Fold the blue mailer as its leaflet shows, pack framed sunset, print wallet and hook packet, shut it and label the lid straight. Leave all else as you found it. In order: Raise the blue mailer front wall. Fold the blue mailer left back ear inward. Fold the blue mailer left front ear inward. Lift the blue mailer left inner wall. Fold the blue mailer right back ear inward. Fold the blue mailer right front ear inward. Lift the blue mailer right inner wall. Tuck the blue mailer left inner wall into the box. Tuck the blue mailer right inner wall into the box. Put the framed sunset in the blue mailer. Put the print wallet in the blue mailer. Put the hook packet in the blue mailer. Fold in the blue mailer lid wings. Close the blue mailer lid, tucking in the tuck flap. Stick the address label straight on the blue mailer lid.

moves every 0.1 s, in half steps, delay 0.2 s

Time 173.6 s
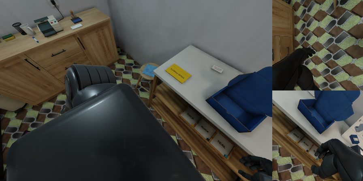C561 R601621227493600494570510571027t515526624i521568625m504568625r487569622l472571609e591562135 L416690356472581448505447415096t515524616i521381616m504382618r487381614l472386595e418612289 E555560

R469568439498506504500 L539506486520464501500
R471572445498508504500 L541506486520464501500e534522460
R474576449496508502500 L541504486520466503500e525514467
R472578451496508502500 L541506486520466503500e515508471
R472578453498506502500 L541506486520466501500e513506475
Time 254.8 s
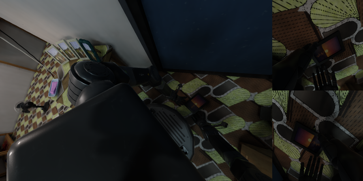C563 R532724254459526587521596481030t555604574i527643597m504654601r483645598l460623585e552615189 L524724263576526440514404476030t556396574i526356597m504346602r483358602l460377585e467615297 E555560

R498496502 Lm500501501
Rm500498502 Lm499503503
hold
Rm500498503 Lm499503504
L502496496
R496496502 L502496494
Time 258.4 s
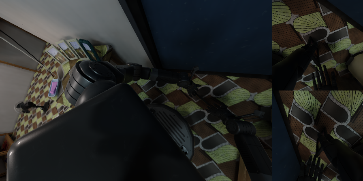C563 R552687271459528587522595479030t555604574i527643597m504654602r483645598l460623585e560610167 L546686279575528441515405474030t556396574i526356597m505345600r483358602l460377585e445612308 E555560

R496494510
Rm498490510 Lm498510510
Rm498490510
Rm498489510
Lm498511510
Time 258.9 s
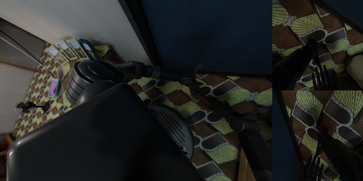C563 R555686274459529587522595479030t555604574i527643597m505654602r483645598l460623585e562610170 L549686281575529441516405474030t556396574i526356597m504346601r483358602l460377585e448611310 E555560

Lm498511511
L504494490
Rm498489511
hold
Rm497489511 Lm498511511
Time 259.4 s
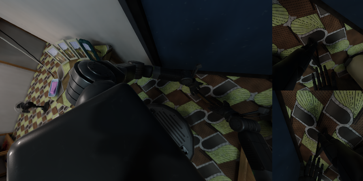C563 R555686274459529587522595479029t555604574i527643597m505653602r483645598l460623585e562610170 L549686281575529441516405474030t556396574i526356597m504346601r483358602l460377585e448611310 E555560

Rm497490510
hold
hold
hold
hold
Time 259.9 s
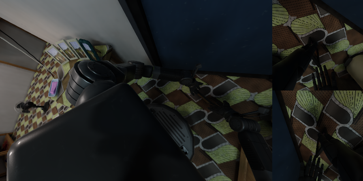C563 R555686274459529587522595479029t555604574i527643597m504653602r483645598l460623585e562610170 L549686281575529441516405474030t556396574i526356597m504346601r483358602l460377585e448611310 E555560

Lm498512511
hold
hold
R492496508m499490511 L506496490m498511511
R492498508 L508498492m498512511
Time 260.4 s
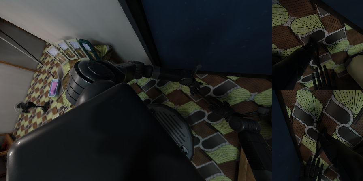C563 R555686274459529587522595479029t555604574i527643597m504653602r483645598l460623585e562610169 L549686281575529441516405474029t556396574i526356597m504347602r483358601l460377585e448611310 E555560

R496498512m499489511 L512498494m498511511
R500496514m498491510 L518496498
R506496520m498491509 L522494500
R508496520 L522494502m498510510
R508496520 L522494502
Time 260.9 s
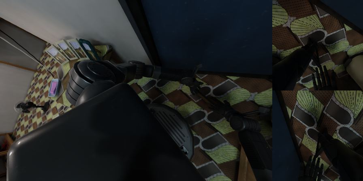C563 R556687275459529587522595479030t555604574i527643597m505654602r483645598l460623585e562610171 L550687282575529441516405474029t556396574i526356597m504347603r483358601l460377585e449611310 E555560

R506494518 L522494502
R506494516 L518494502
R504494514m498491508 L516494500
R500494512 L510494498
R496494508m498491508 Lm497509509
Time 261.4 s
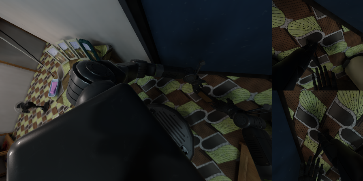C563 R560687277459529587522595479029t555604574i527643597m505653603r483645598l460623585e563609174 L554687285575529441516405474029t556396574i526356597m505347603r483358601l460377585e453611310 E555560

hold
Rm498490509
Lm499508508
Rm498491509
hold
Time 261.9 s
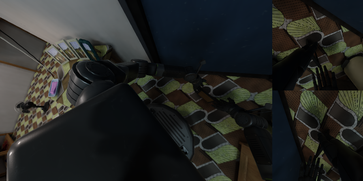C563 R561687278459528587522595479029t555604574i527643597m504653602r483645598l460623585e564609175 L555687286575528441515405474029t556396574i526356597m503347603r483358601l460377585e453610310 E555560

Lm499508508
hold
Lm500508507
Rm498490510 Lm500507507
R494496506 L504496492
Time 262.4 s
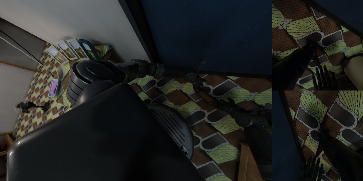C563 R561687278459528587522595479029t555604574i527643597m504653602r483645598l460623585e564609175 L555687286575528441515405474029t556396574i526356597m504347603r483358601l460377585e453610310 E555560

R496498504 L504496496
R498498502m499492509 L504498498
R498500500m499492508 L502500498m498507508
R498498500m499493507 L500500498
R496498500m499492507 L498498498m498506506
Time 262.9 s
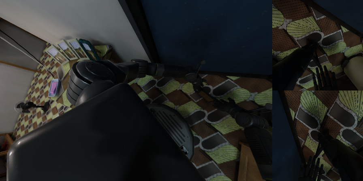C563 R561687278459528587522595479028t555604574i527643597m504651604r483645598l460623585e564609175 L555687287575528441515405474029t556396574i526356597m505348603r483358601l460377585e454610310 E555560

R496498498m499494506 L498498498m498506506
R498498498m499495505 L498498498m498503503
R500498496m499496504 L496498500m498505505
R500496496 L494496502
R502496492 L492496504m499504504
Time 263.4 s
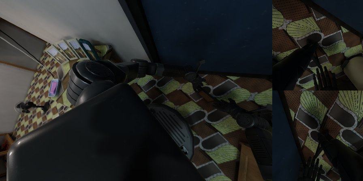C563 R562687277459528587522596480028t555604574i527643597m504650606r483645598l460623585e564609174 L554687287576527441515404475028t556396574i526356597m504350606r483358601l460377585e453610311 E555560

R506496490m499497503 L492496508
R510496482m499498502e510492490 L486498514m500502501
R514498478m500503496 L482496520m501501500
R512496480m501506493 L484496516m501494493
R506496490m501506494 L492496508m501493493
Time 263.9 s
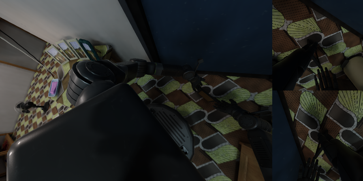C563 R563687275459526587521596481026t555604574i527643597m503646609r483645598l460623585e565608173 L553687289576526440514404476026t556396574i526356597m503354609r483358601l460377585e452610312 E555560

hold
hold
hold
R508478484 L468486511e472486519
R517458470 L438474523
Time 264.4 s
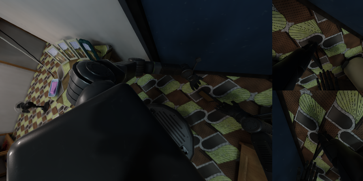C563 R565687273459526587520596481029t555604574i527643597m504653602r483645598l460623585e566607171 L551687291576526440514404476029t556396574i526356597m504347602r483358601l460377585e450609313 E555560

R515440462 L414466524
R503436466 L414466514
R497434468 L412466510
R497438470 L412466512
R500498500 L500498500500500500500
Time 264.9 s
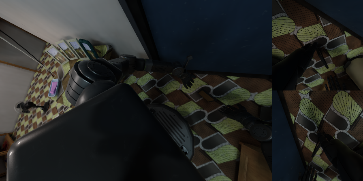C563 R567678267459527587521596481029t555604574i527643597m504653602r483645598l460623585e569603162 L537682295576526441514404476030t556396574i526356597m504347602r483358601l460377585e437604318 E555560

hold
hold
hold
hold
hold
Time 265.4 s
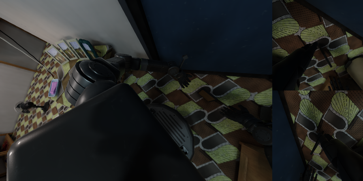C563 R567675266459526587520596481029t555604574i527643597m504653602r483645598l460623585e570602160 L533680296576526441514404476030t556396574i526356597m504347602r483358601l460377585e433602319 E555560

hold
hold
Rt511493505i499496506m500498502
Rt523468521i497485516m500488511r501494506l501499501
Rt514438538i496476520m500473518r502486513l503494507
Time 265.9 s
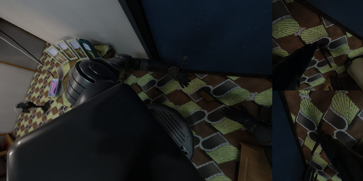C563 R567674266459526587521596481029t555604574i527643597m504653602r483645598l460623585e570602160 L533680296576526441514404476030t556396574i526356597m504347602r483358601l460377585e433602319 E555560

Rt480416544i495469520m500461518r504472519l507490511
Rt442416529m500470511r504471517l509485513
Rt450448512i498487506m500483504l507490508
Rt466471499m500492502r501489504l504495504
Rt488488497i500498501m500496501l502497502
